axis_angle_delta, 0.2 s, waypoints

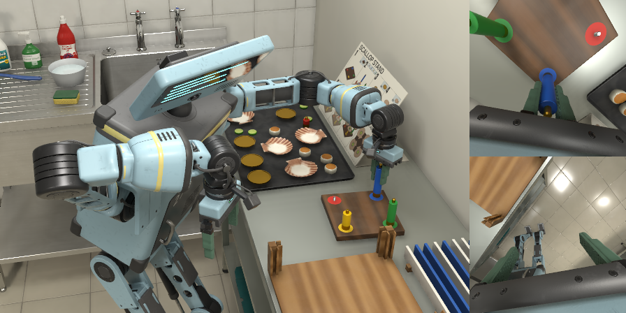R 334 -275 1190, 0 0 -100, 0 -100 0, 110. L 551 359 993, 0 -1 -100, -90 43 0, 23. Base. Camera 807 -1209 2092, -35 76 -55, 91 42 -1

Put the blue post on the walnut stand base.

right position: 0.0 0.0 0.0
left position: 0.0 0.0 0.0; rotation: 0.01 -0.03 -1.00 26.5; gripper: 1.3
base: 0.0 0.0 0.0
